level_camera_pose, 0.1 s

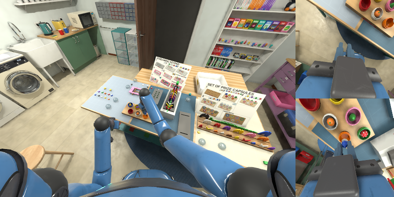R -22 705 469, 0 100 0, 77 0 63, 19. L -229 664 324, 1 91 41, 100 -1 0, 14. Base. Head 0 49. Camera 1630, 0 75 66, 100 0 0
R495676367500600500577500563019 L443666331501591541600499500014 B500500500 E500500

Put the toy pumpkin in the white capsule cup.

R495678367499600501577500563017 E499500
